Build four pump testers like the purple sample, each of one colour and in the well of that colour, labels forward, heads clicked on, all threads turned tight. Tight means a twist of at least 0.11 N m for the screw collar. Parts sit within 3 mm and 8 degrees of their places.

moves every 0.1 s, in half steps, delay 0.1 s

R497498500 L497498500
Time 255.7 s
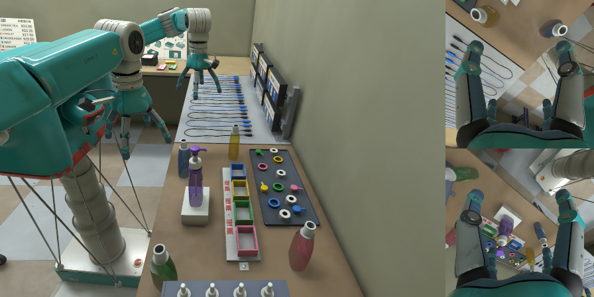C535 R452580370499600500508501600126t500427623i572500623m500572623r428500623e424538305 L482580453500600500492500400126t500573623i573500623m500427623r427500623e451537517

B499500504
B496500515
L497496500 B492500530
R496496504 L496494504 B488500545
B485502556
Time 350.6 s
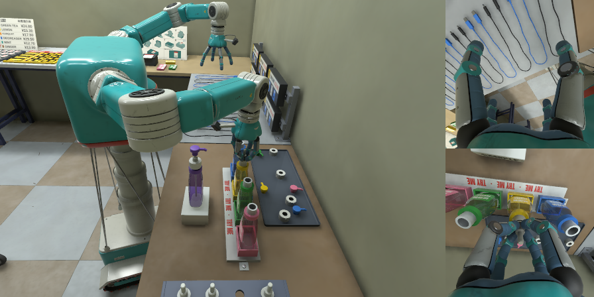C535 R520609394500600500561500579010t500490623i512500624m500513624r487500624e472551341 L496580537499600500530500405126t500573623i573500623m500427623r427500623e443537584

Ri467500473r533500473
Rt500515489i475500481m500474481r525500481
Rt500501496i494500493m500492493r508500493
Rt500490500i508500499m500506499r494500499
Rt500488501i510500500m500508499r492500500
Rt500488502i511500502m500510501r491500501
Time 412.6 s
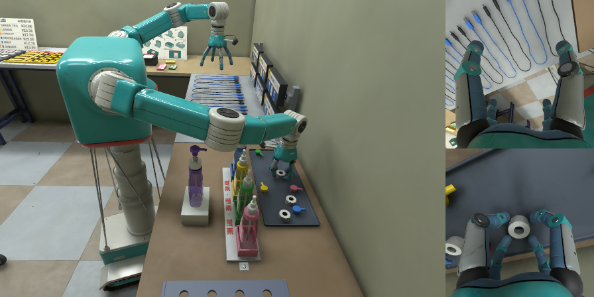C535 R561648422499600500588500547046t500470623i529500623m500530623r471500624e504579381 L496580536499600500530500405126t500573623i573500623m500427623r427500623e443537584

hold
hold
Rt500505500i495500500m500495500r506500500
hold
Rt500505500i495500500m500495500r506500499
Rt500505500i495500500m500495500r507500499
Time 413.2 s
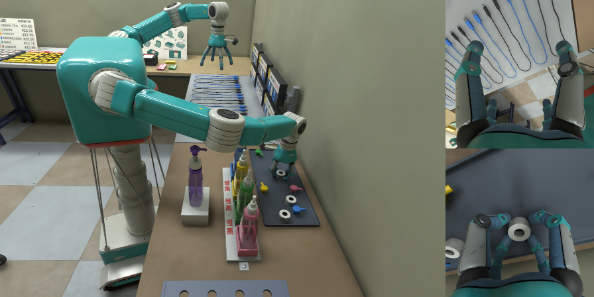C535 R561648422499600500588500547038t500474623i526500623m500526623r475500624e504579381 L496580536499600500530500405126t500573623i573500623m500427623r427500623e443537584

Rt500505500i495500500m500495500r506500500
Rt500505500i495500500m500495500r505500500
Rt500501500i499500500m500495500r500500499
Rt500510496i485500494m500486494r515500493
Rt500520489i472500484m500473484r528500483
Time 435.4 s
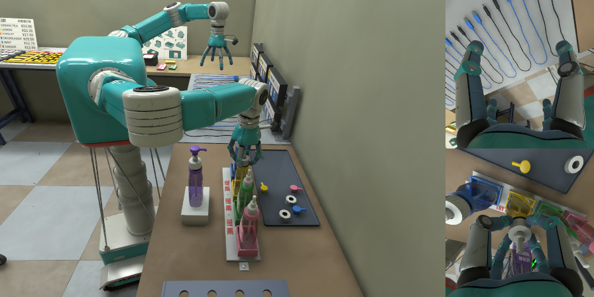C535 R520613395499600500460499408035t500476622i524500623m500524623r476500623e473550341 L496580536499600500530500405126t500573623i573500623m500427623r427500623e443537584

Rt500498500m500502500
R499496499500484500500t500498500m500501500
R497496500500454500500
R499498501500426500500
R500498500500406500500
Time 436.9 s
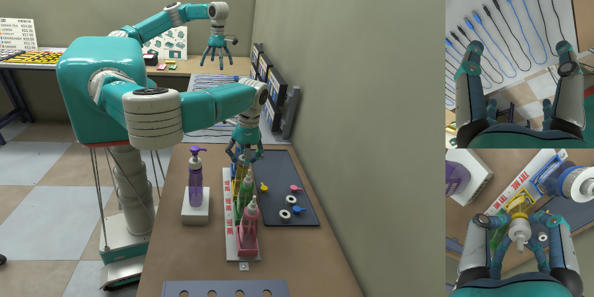C535 R520613395499600500597501524040t500473623i527500623m500526623r473500623e472551341 L496580536499600500530500405126t500573623i573500623m500427623r427500623e443537584

R500496500500438500500
R499496499500472500500
hold
hold
R500498500500500500500
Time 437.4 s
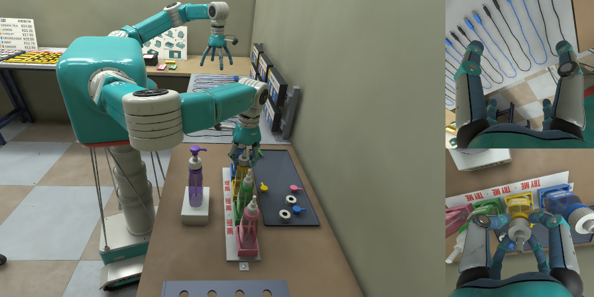C535 R520613395499600500582501557040t500473623i527500623m500526623r473500623e472551341 L496580536499600500530500405126t500573623i573500623m500427623r427500623e443537584

hold
hold
Rt500504501i495500500m500496501r505500500
hold
Rt500504500i495500500m500496500r505500500
Rt500506500i495500500m500494500r505500500
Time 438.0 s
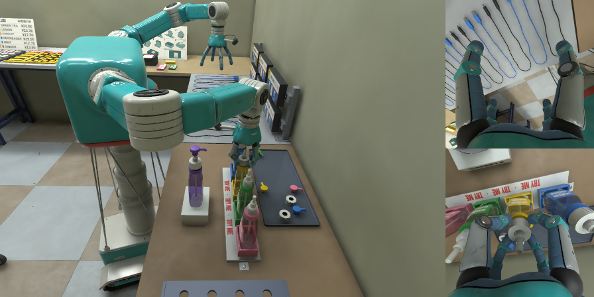C535 R520613395499600500582501558034t500476623i523500623m500524624r476500623e473552341 L496580536499600500530500405126t500573623i573500623m500427623r427500623e443537584

Rt500506500i495500500m500494500r505500500
Rt500500499i499500500m500497500r501500500
R497498500t500505497i492500496m500492496r509500496
Rt500511494i484500492m500485492r516500492
Rt500515493i479500489m500480489r521500489
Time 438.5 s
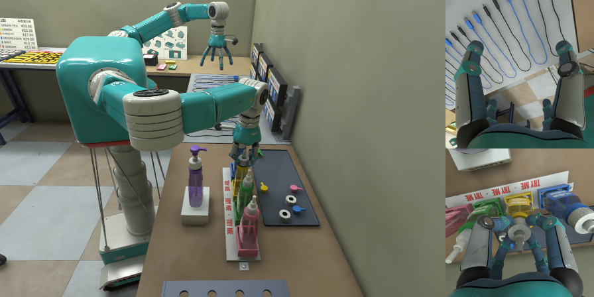C535 R520613395499600500582501558028t500479623i521500623m500520623r479500623e473552341 L496580536499600500530500405126t500573623i573500623m500427623r427500623e443537584

Ri480500490
R499496499500516500500
R499496499500544500500
R499498499500572500500
R497498500500590500500
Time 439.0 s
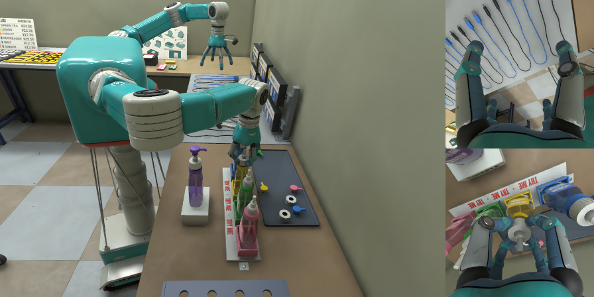C535 R520613395499600500595501530027t500479623i520500623m500520623r480500623e473552341 L496580536499600500530500405126t500573623i573500623m500427623r427500623e443537584

R499498501499598499500e501494501
R500498500499602499500
R500498500500604500500
R499498499500602500500
R499498499501596499500
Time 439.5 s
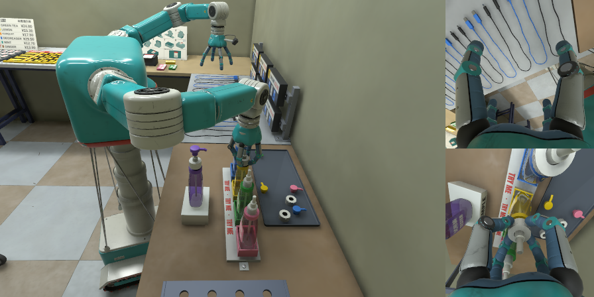C535 R520613395499600500580501440027t500479623i520500623m500520623r480500623e473551341 L496580536499600500530501405126t500573623i573500623m500427623r427500623e443537584

R497498500501584499500
R497498500500560500500
hold
R499498499500508500500
hold
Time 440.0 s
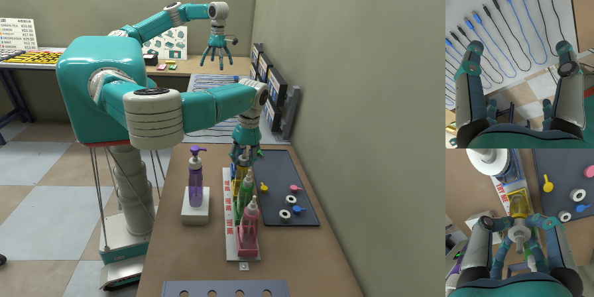C535 R520613395499600500548501412027t500479623i520500623m500520623r480500623e473551341 L496580536499600500530500405126t500573623i573500623m500427623r427500623e443537584

hold
R499498499500486500500
R499498499500468500500
R497496500500460500500
R497496500500462500500
R499496501500476500500
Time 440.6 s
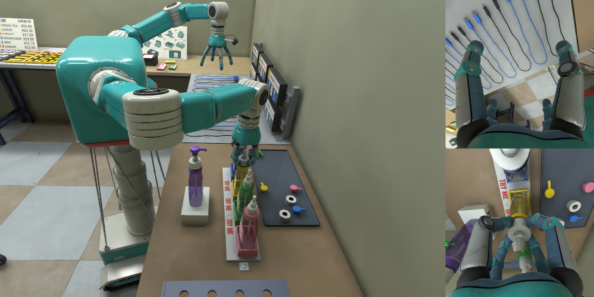C535 R520613395499600500570501428027t500479623i520500623m500520623r480500623e473551341 L496580536499600500530500405126t500573623i573500623m500427623r427500623e443537584

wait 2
R499498499
Rt500510496i485499494m500486494r515499494
Rt500503499i495500498m500495498r505500498
Rt500499500i501500500m500501500r499500500
Rt500498500i502500500m500502500r498500500
Rt500497500i503500500m500503500r497500500
Rt500496500i504500500m500504500r496500500
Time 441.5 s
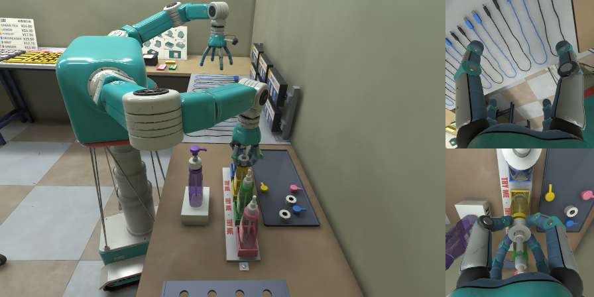C535 R520613395499600500572501431032t500477623i523500623m500523623r477500623e473551341 L496580536499600500530500405126t500573623i573500623m500427623r427500623e443537584

Rt500494500i506500500m500506500r494500500
hold
Ri504500500m500504500
hold
R500492500
R500466500500498500500
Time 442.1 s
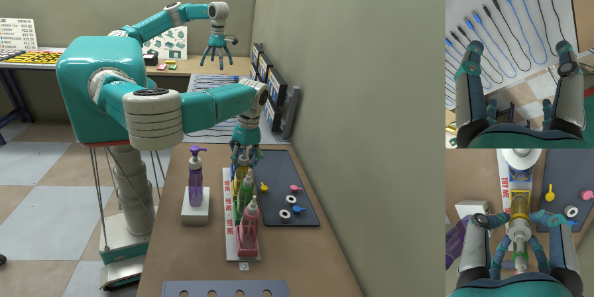C535 R520613395499600500572501431045t500471623i529500623m500529623r471500623e473551341 L496580536499600500530500405126t500573623i573500623m500427623r427500623e443537584

R499438501500494500500
R500428500500478500500
R510434499500462500500
R540454493500452500500e519494515
R567476490500446500500
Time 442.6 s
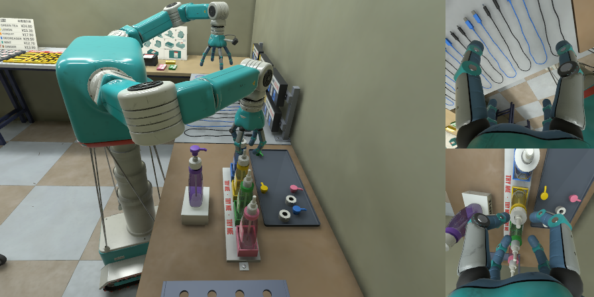C535 R522598395499600500585501447045t500471623i529500623m500529623r471500623e474548343 L496580536499600500530500405126t500573623i573500623m500427623r427500623e443537584

R581498488500444500500
R581520488500442500500
R573548488499436499500
R566574489499432499500
R564590490500426497500
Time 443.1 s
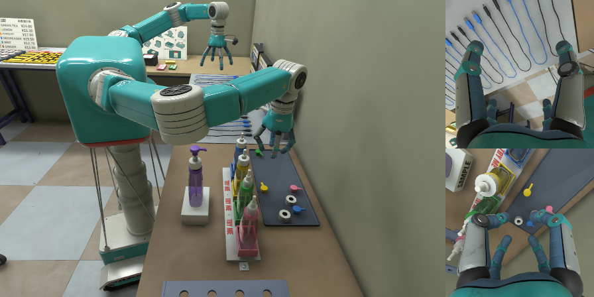C535 R544604391499600500600501501045t500471623i529500623m500529623r471500623e486556351 L496580536499600500530500405126t500573623i573500623m500427623r427500623e443537584

R564596490500422497500
R561598490499420499500
R554594491499424499500
R541574492500442500500
R529548496500460500500e516524529
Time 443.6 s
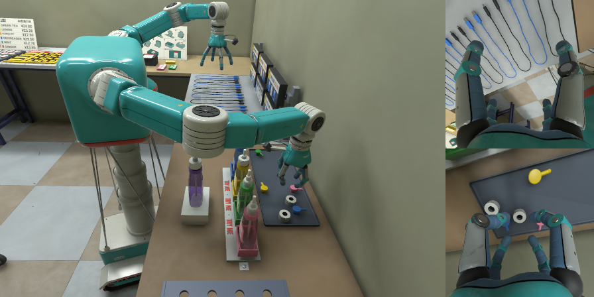C535 R561631389499600500576501565045t500471623i529500623m500529623r471500623e495570362 L496580536499600500530500405126t500573623i573500623m500427623r427500623e443537584

R511522498500478497500
hold
hold
hold
R500518500
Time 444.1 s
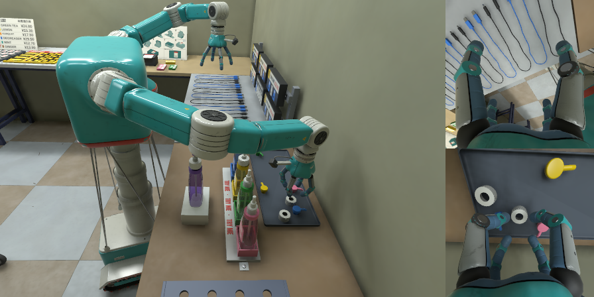C535 R563635389500600501566500575045t500471623i529500623m500529623r471500623e496571363 L496580536499600500530500405126t500573623i573500623m500427623r427500623e443537584

R499538499
R499542499
R499536499
R499532499
R500526500
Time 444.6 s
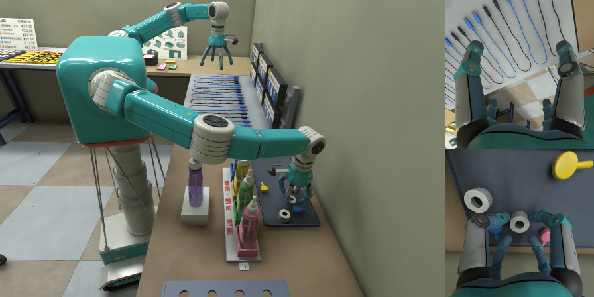C535 R563645388500600501567500575045t500471623i529500623m500529623r471500623e497577365 L496580536499600500530500405126t500573623i573500623m500427623r427500623e443537584

R499514499
R497504500
hold
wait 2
Rt500504500i496500500m500496500r504500500
Rt500505500i495500500m500495500r505500500
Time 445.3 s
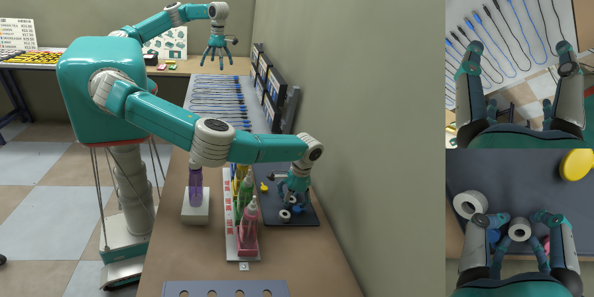C535 R564648389500600501567500575044t500472623i529500623m500529623r472500623e497578365 L496580536499600500530500405126t500573623i573500623m500427623r427500623e443537584

Ri495500500m500495500r505500500
Rt500505500i495500500m500495500r505500500
Rt500505500i495500500m500495500r505500500
Rt500505500i495500500m500495500r505500500
Rt500501500i495500500m500497500r505500500
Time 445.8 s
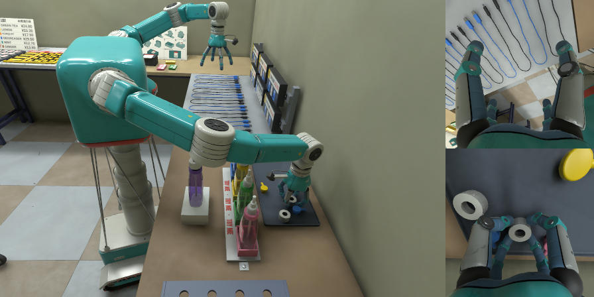C535 R564648389500600501567500575030t500479623i522500624m500522624r478500624e497578365 L496580536499600500530500405126t500573623i573500623m500427623r427500623e443537584

Rt500505497i491500496m500491496r509500496
Rt500515492i478500488m500477488r522500488
Rt500524486i467500477m500467477r533500477
R497492500499498501500t500525485i465500475m500465475r535500475
R497470500499488501500i466500476m500466476r534500476
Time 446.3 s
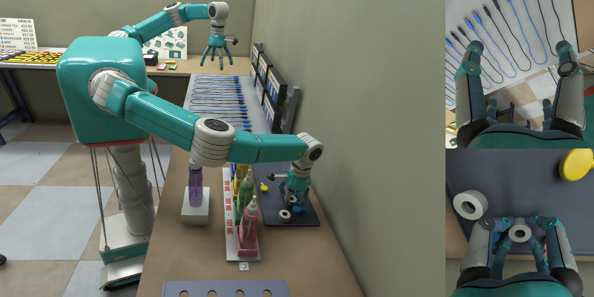C535 R563648389499600500566500575026t500480622i520500622m500520622r480500622e497578365 L496580536499600500530500405126t500573623i573500623m500427623r427500623e443537584

R497444500500474500500
R489424494501448499500
R474414489500424500500
R461408484500410500500e474448456
R453406481501404501500e465444453
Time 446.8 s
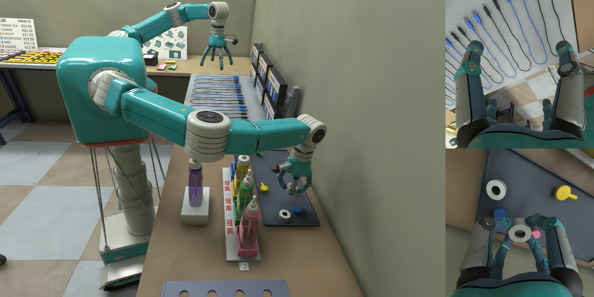C535 R559629387500600500517500599026t500481622i520500622m500520622r480500622e493568358 L496580536499600500530500405126t500573623i573500623m500427623r427500623e443537584

R447406478501400501500e462448456
R446406476500398500500e459452459
R443410476500398500500e452454460
R440410476500398500500
R436418474500402503500
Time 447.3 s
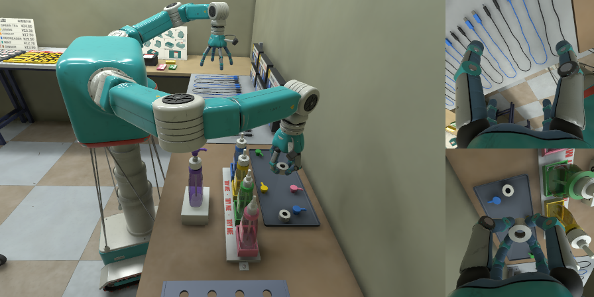C535 R543604380500600500429500571026t500481622i520500622m500520622r480500622e480554346 L496580536499600500530501405126t500573623i573500623m500427623r427500623e443537584

R432428473500406503500
R425442468500406500500
R421452467500410500500
R436464474501428501500
R455476484501450501500
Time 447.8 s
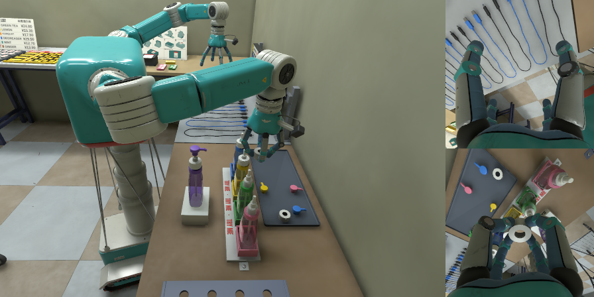C535 R524589373499600500400499496026t500481622i520500622m500520622r480500622e462544337 L496580536499600500530500405126t500573623i573500623m500427623r427500623e443537584

R479488492500476500500
hold
hold
R497524497500490500500
R497554497500478500500
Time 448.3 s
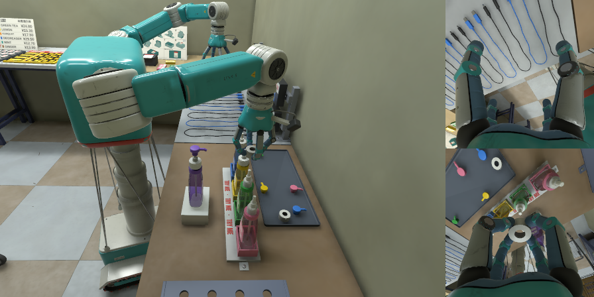C535 R522590372499600500402499482026t500481622i520500622m500520622r480500622e459543336 L496580536499600500530500405126t500573623i573500623m500427623r427500623e443537584

R497572497500472500500
R499574499500472500500
R499560499500480500500
R499542499500490500500
R499530501
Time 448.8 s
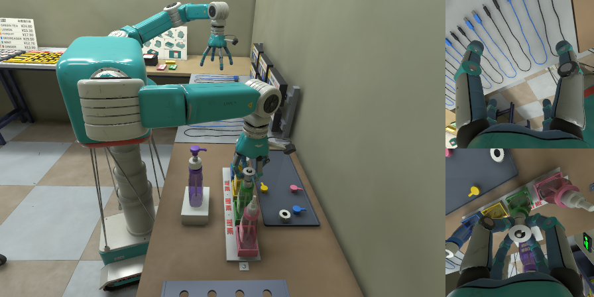C535 R521608371499600500407499463026t500481622i520500622m500520622r480500622e459545336 L496580536499600500530500405126t500573623i573500623m500427623r427500623e443537584

R499526501
R497518500
hold
hold
R499516499500534503500
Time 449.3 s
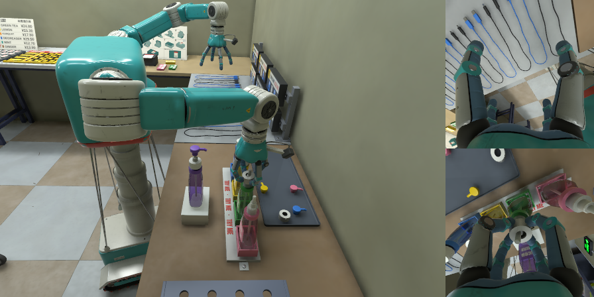C535 R521609372500600501407501463026t500481622i520500622m500520622r481500622e459545336 L496580537499600500530500405126t500573623i573500623m500427623r427500623e443537584

R497516497500566503500
R497516497500578503500
R497516497498576504500
R497516497498550504500
hold
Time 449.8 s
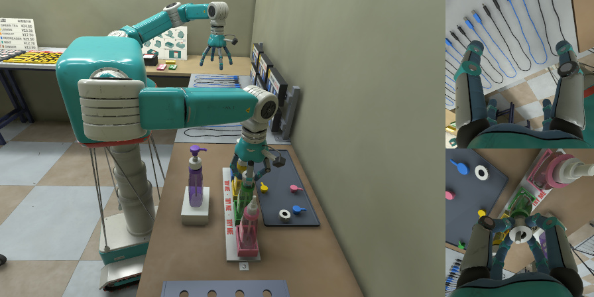C535 R522610372501600500402501520026t500481622i520500622m500520622r481500622e459545336 L496580537499600500530500405126t500573623i573500623m500427623r427500623e443537584

hold
hold
R497516497501534504500
R497516497501568504500
R497516497501580504500
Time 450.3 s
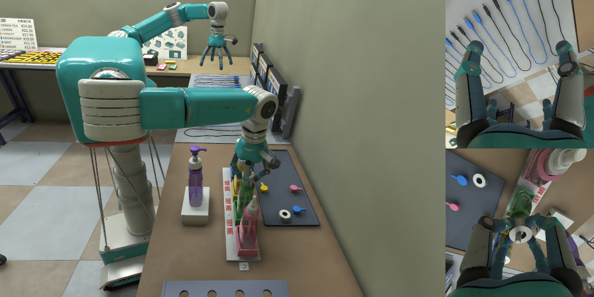C535 R521611372500600500410500544026t500481622i520500622m500520622r481500622e460545336 L496580537499600500530500405126t500573623i573500623m500427623r427500623e443537584

R500504497500576503500
R497500500499548501500
hold
hold
hold
